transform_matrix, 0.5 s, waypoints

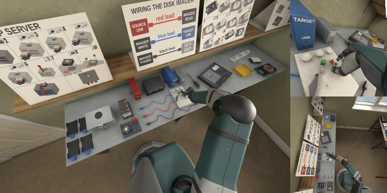R 461 505 32, -11 27 -96, 88 48 3, 15, tips 15 26 124, 15 68 125, 6 44 74. Base. Head 68 62. Camera -36 233 801, 18 43 -88, 93 -38 0
matrix: -0.469 0.876 -0.111 0.461 0.834 0.481 0.270 0.505 0.290 0.034 -0.956 0.032; gripper: 0.015; thumb: 0.015 0.026 0.124; index: 0.015 0.068 0.125; middle: 0.006 0.044 0.074
base: 0.000 0.000 0.000
head: 1.185 1.083

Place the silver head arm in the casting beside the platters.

matrix: -0.470 0.876 -0.112 0.461 0.833 0.482 0.271 0.505 0.291 0.034 -0.956 0.030; index: 0.014 0.068 0.125; middle: 0.007 0.044 0.073
head: 1.184 1.082
